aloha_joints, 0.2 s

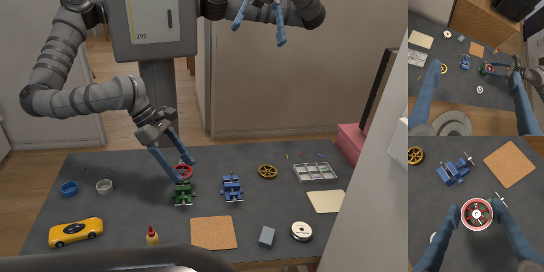R joints 51 27 -58 101 -151 86 -19, 584 -2 92, 33 46 -83, 80 -59 0, 59. L joints 56 71 -17 142 -127 102 32, 444 251 400, 68 -34 -65, -13 -93 34, 124. Camera 1188 -90 616, -80 20 -56, 24 97 -1
[0.986, 1.241, -0.300, 2.472, -2.220, 1.776, 0.567, 1.00, 0.899, 0.466, -1.007, 1.768, -2.632, 1.503, -0.326, 0.47]

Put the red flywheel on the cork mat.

[0.985, 1.241, -0.299, 2.471, -2.220, 1.776, 0.566, 1.00, 0.959, 0.432, -1.004, 1.711, -2.622, 1.532, -0.324, 0.37]
